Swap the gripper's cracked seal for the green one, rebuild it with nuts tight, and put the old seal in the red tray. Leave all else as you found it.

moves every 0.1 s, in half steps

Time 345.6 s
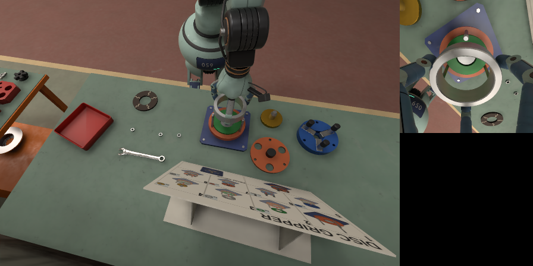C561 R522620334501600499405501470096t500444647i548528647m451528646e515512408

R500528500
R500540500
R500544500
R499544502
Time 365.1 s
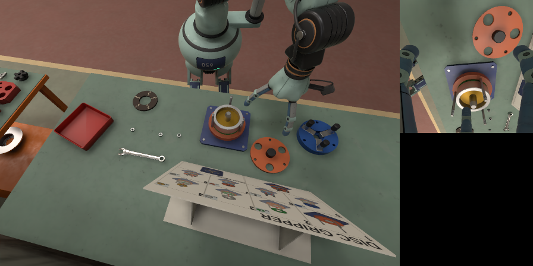C561 R557617329500600499428499431142t500418646i570541647m429541647e528518402

R562500490500472500500
R564502491500472500500
R564500491500472500500
R562500490501474498500
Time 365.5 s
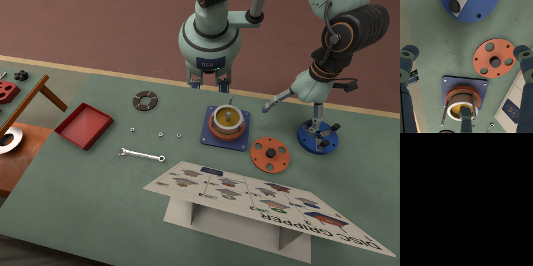C561 R571617326499600499444499417142t500418646i570541647m429541647e534522399

R562500490501474498500
R562502490500472500500
R562502490498472499500
R562502490499474497500
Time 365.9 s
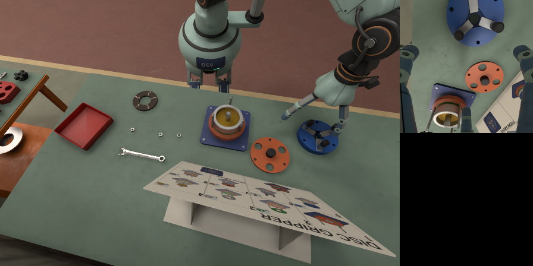C561 R585617324500600499463499407142t500418646i570541647m429541647e541528395

R559504492500476500500
R555512492500480500500
R551518493500486500500
R542522493500492500500
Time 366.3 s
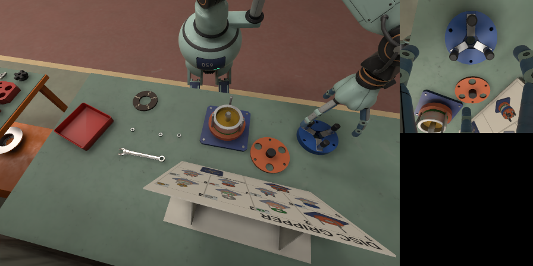C561 R597619323499600499477499403142t500418646i570541647m429541647e549535392

R533526494
R522530497
R513534498
R507530498
